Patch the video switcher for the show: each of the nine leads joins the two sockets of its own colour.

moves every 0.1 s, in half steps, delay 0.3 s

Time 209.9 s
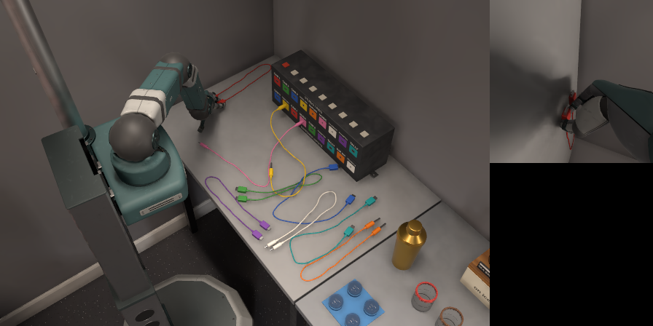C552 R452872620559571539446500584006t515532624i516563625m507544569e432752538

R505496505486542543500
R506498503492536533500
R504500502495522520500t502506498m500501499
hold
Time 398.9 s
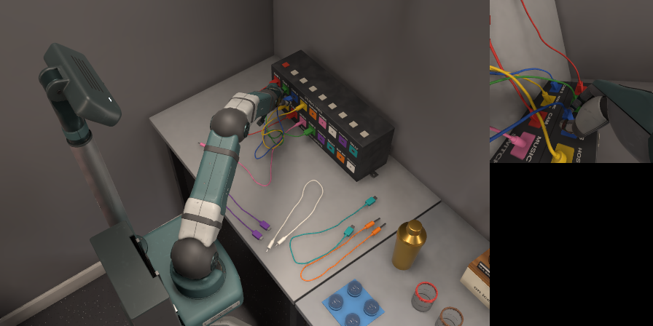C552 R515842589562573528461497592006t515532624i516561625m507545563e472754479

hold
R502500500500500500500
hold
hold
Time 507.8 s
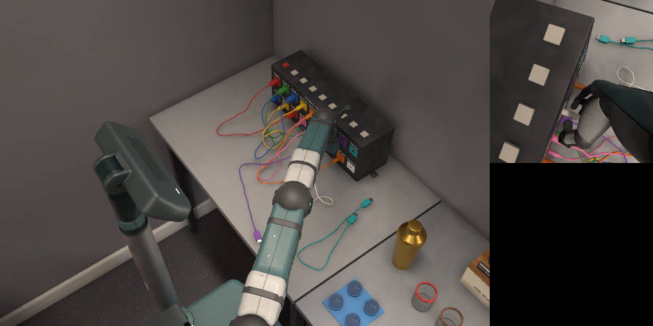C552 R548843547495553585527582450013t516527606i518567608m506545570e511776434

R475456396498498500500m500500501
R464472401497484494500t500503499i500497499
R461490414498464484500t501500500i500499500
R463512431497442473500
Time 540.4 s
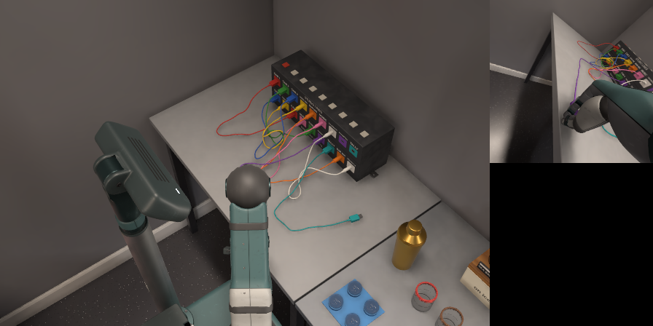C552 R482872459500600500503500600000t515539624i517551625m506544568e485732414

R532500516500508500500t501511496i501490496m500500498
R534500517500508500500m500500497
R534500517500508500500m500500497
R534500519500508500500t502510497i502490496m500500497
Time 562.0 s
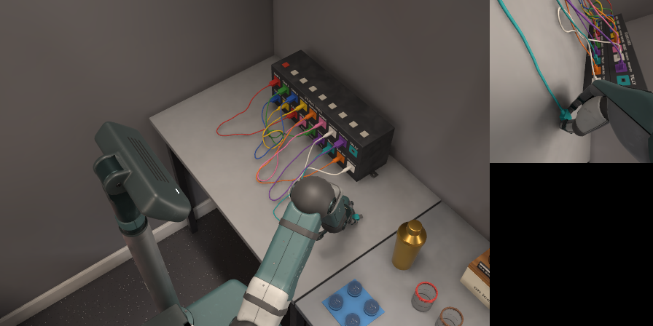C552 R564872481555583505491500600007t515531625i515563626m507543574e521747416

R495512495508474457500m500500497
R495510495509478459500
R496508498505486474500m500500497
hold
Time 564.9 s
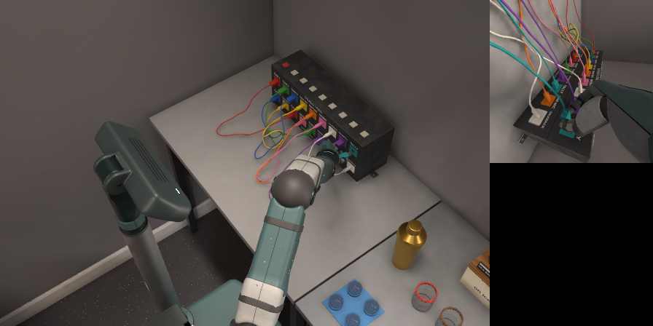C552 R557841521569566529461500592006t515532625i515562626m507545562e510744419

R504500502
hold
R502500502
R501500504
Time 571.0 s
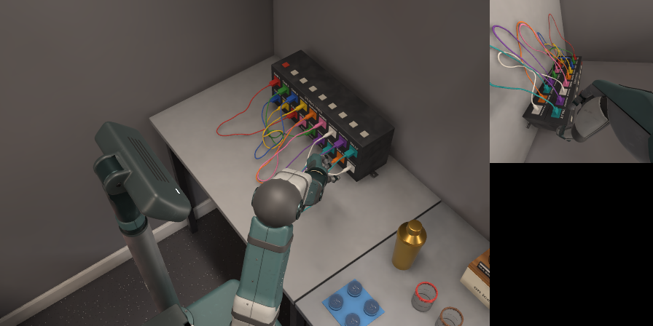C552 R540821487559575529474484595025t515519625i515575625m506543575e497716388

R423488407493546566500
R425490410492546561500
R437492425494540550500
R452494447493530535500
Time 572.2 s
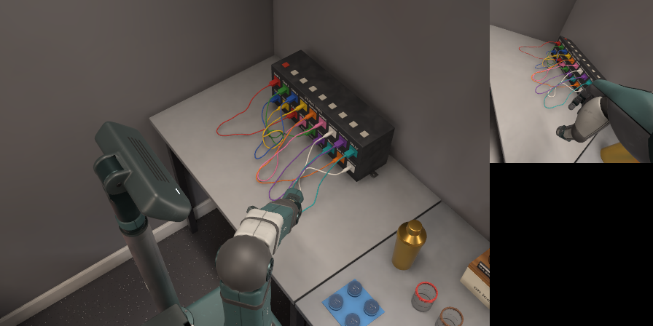C552 R509817451492599509543495590025t515519625i515575625m506543575e484708356

hold
hold
hold
hold
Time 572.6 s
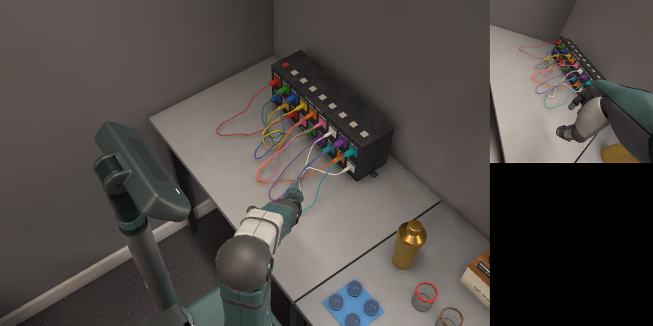C552 R509817451492599509543495590025t515519625i515575625m506543575e484708356

hold
hold
hold
hold
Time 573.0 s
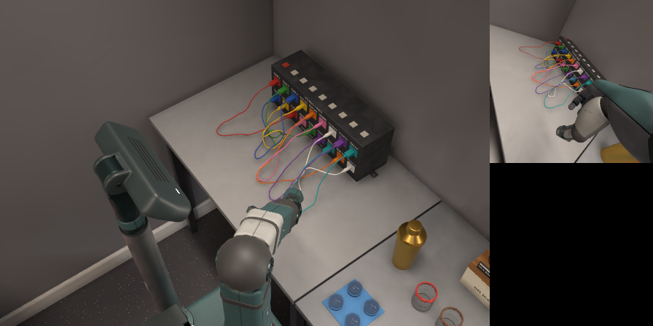C552 R509817451492599509543495590025t515519625i515575625m506543575e484708356

done
